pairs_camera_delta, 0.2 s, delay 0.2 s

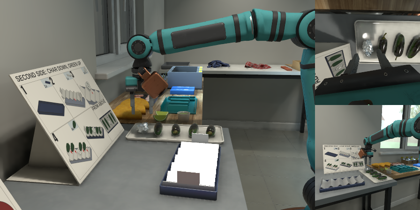R -55 19 1101, 1 97 23, 100 -3 9, 52. Camera 359, -1 -97 -23

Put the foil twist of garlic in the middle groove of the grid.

position x=-1 y=+37 z=+8 rotation rx=-0.1 ry=+0.9 rz=+0.4 grip=-3
